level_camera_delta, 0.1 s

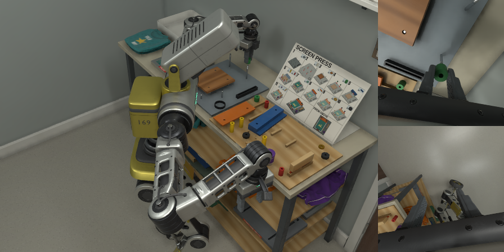R 179 995 767, 0 100 0, -87 0 -50, 60. L 293 1118 1764, 0 100 0, 66 0 76, 24. Base. Camera 2051, 0 66 75, 100 1 0

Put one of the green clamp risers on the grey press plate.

R500500500 L501506500500500500494 B500500500
